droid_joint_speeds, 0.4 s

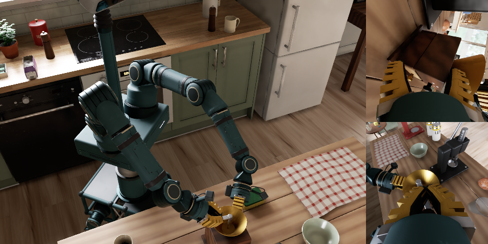R joints 28 22 -4 100 61 32 71, 610 -414 230, 73 30 -62, 38 -93 0, 0. L joints -25 81 -3 53 66 41 158, 651 -299 88, 7 -88 -47, 3 -47 88, 73. Torso joints 177. Camera 753 -1039 1196, -28 69 -66, 93 37 -1

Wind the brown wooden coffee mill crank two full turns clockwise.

[-0.01, 0.05, 0.00, -0.04, 0.00, -0.01, 0.00, 1.00, 0.02, 0.09, 0.00, -0.09, -0.01, 0.01, 0.00, 0.34, -0.001]
